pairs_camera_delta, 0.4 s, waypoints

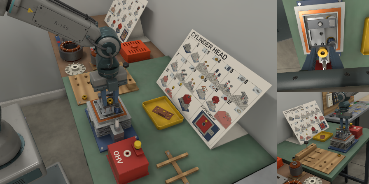R -99 28 735, -5 75 66, 91 -25 34, 29. Base. Camera 1454, 5 -75 -66

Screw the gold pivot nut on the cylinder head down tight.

position x=+0 y=+0 z=+0 rotation rx=-0.4 ry=+3.3 rz=+2.9 grip=-19 | base forward=+0 left=+0 turn_left=+0.0
